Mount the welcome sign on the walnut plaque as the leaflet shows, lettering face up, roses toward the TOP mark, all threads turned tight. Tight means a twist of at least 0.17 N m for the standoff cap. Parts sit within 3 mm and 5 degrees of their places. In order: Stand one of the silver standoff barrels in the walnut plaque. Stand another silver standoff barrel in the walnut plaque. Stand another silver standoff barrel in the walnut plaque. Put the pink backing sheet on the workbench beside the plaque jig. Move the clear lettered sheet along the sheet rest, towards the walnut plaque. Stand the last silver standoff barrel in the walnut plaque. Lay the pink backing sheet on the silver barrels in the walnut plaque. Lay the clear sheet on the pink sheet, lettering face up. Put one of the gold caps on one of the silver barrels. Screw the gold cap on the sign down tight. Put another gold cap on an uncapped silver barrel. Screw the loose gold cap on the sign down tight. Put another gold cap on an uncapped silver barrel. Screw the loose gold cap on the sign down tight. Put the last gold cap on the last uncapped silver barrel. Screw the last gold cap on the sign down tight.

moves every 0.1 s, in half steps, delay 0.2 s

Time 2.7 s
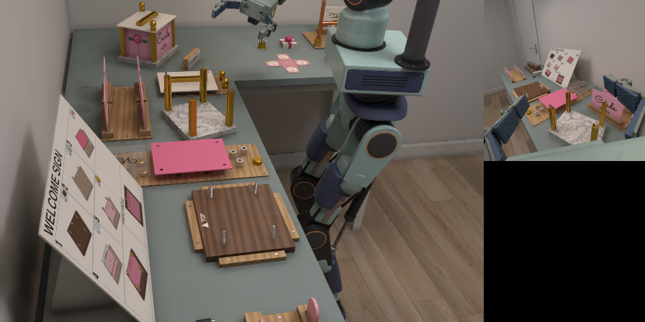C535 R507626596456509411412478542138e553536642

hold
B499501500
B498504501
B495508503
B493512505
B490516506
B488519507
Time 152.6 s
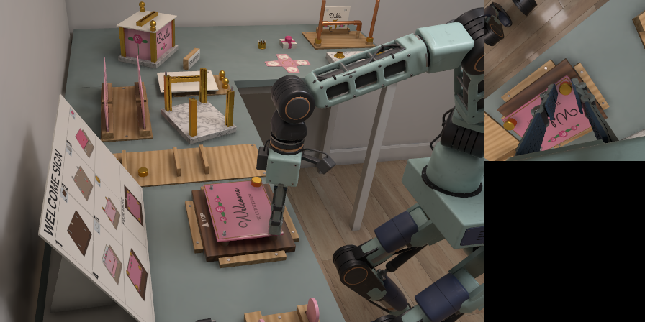C535 R530676448500600500484500401031e613582465

R500498500500380498500
R500500500500378498500
R498500500500380498500
R500500500498380500500
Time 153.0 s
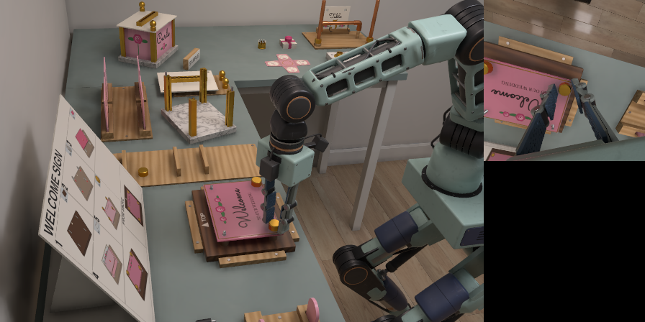C535 R530675448500600500567500426031e611580471

R500500500498380500500e494494519
R500500500500380498500
R500502498500380498500
R500500500500378500500
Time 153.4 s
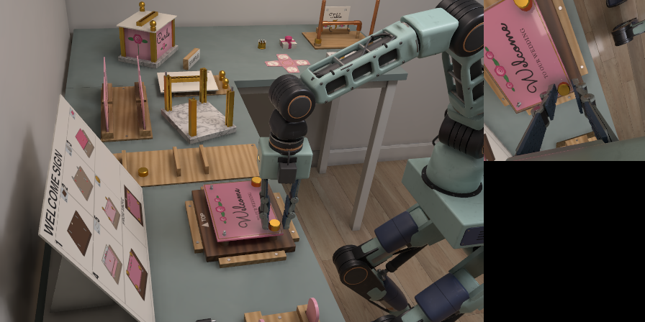C535 R530675448500600499600500507031e609579476

R500500502500380500500
R500500500500380498500
R500500500500382498500e492500517
R500500500498382500481
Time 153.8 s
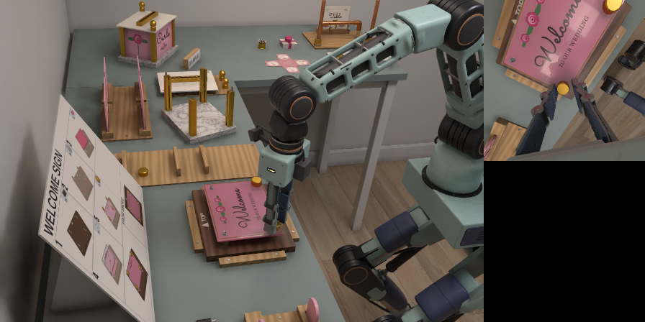C535 R530675448500600500556500583031e606578481

R500500500498410500500
R500500500500460500500
hold
hold
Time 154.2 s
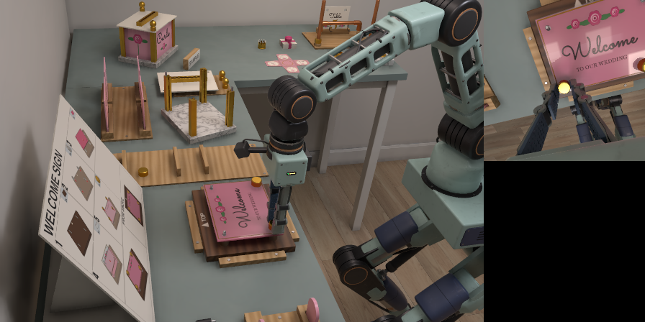C535 R530675448500600499480500598024e605578485

R500500502500532500500
R500500502500580500500
R500500502502612500500
R499500504502622500500e512502474
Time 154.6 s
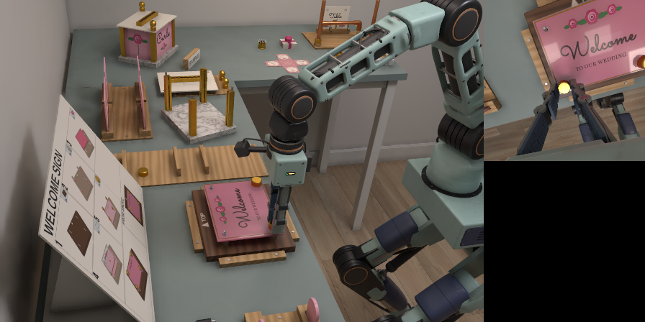C535 R530675448500600500484500599024e605578485

R499500504500622500500
R501500504502622500500
R501500506502620500500
R501500506502622500500
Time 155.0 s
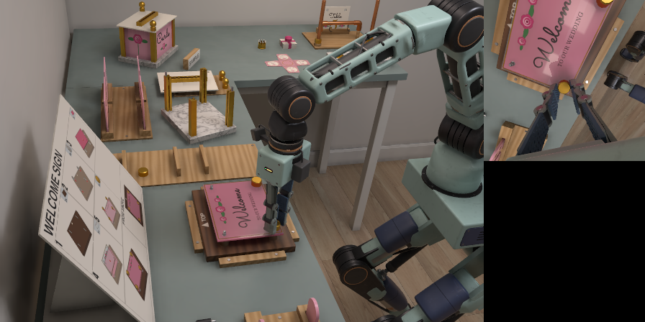C535 R530675447500600499572500569024e607578480

R503500507502624500500e514504472
R503500507502624500500
R503498507502622500500
R505498507502622500500
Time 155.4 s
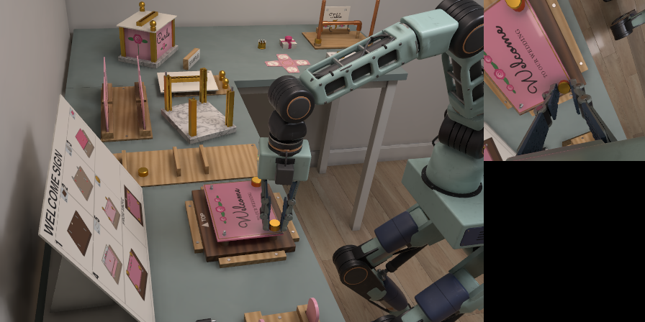C535 R530676447500600499599500487024e609579476

R505498505502622500500
R503498505500622498500e511510468
R503498505500624500500
R503498503502622500500
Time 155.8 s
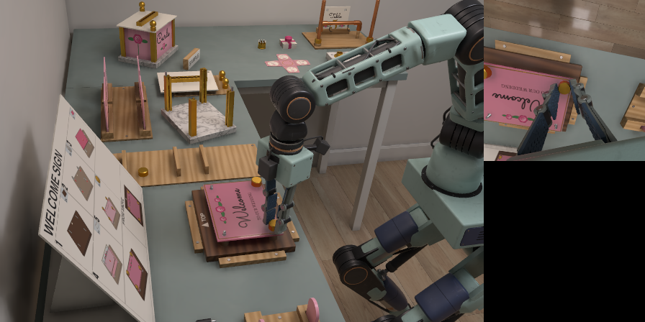C535 R530676448499600499551500414024e611580471

R503498505502622500500
R503498505500622500500
R503498505500624500500e511518466
R503498505502624500500
